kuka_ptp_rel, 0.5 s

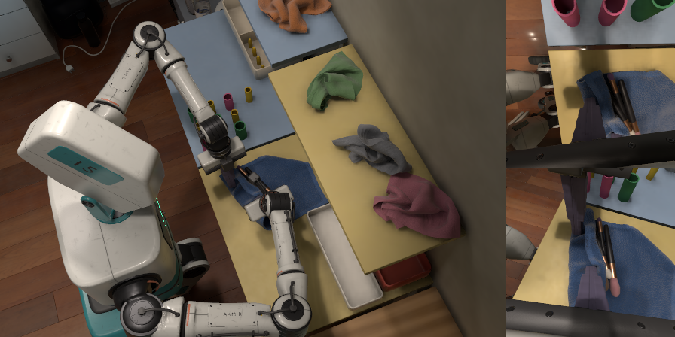R joints 80 22 -98 98 93 -52 -27, 400 72 32, -8 50 -86, 99 15 -1, 0. L joints 99 50 -117 128 -97 63 -5, 344 161 33, 2 -13 -99, 99 12 0, 0. Torso joints 302. Base. Camera 267 -599 1515, 9 46 -88, 93 -35 -9

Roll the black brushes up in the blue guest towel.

R: PTP_REL {A1 1.62, A2 4.56, A3 -2.10, A4 8.23, A5 -3.35, A6 1.82, A7 5.89}
L: PTP_REL {A1 0.15, A2 1.14, A3 -0.44, A4 1.61, A5 -1.11, A6 0.15, A7 0.09}
